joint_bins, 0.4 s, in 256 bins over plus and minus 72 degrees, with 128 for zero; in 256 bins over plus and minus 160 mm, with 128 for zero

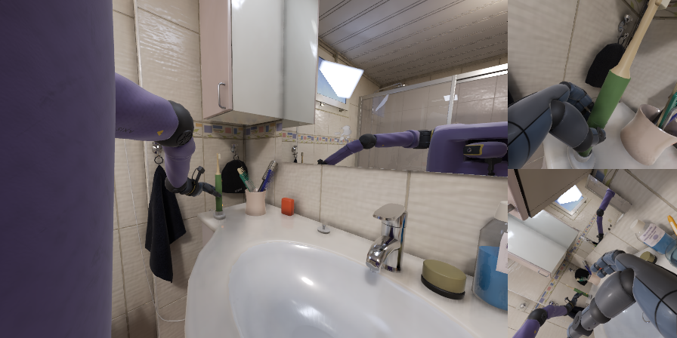R joints 30 23 -20 115 92 -49 60, 451 -47 290, -33 93 15, 93 35 -14, 83, tips 17 -11 104, 26 92 107, 7 92 107. L joints 98 37 137 57 144 48 131, 534 742 108, 82 -23 -53, -26 -96 1, 22, tips 17 -21 105, 26 -59 106, 7 -59 106. Torso joints 368. Head 52 6. Camera 209 73 296, 62 78 -11, 78 -62 0

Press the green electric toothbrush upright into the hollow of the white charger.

128 128 128 128 128 128 128 255 128 128 128 128 128 128 128 128 128 128 128 128 128 128 128 128 90 127 155 137 128 108 135 128 115 131 128 128 128
